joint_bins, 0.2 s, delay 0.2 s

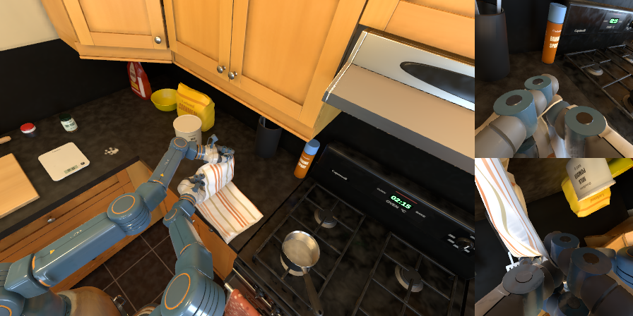R joints -1 61 31 98 5 -40 -111, 635 150 1128, 82 52 -23, -37 80 47, 0, tips 0 4 110, 23 0 115, -22 -8 110. L joints -15 89 -97 48 -33 -68 -162, 803 143 1139, 76 -56 -34, -50 -83 25, 0, tips 0 -1 113, 22 -5 118, -22 -4 117. Torso joints 269. Camera 296 -293 1870, 53 41 -74, 67 -74 8

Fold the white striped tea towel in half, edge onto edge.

108 135 119 107 132 133 114 0 128 128 128 128 128 128 128 128 128 140 122 127 116 124 132 137 0 128 128 128 128 128 128 128 128 128 128
